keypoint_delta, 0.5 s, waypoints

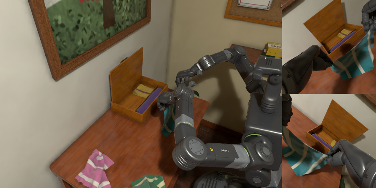R 246 769 1038, -13 99 -8, -93 -9 36, 0, tips 14 38 125, 22 50 126, 4 49 126, -13 47 122, -27 48 109. L 142 766 859, 5 98 18, 73 9 -68, 0, tips 10 -44 125, 19 -48 125, 3 -50 127, -12 -47 122, -28 -49 109. Camera 982, 0 62 78, 100 0 0

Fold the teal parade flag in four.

R558457518506499495505500493t503520492i498489495m500494497r500500500l500501500 L566456516501500492493500496t507476490i501513494m501509495r500500500l501500500
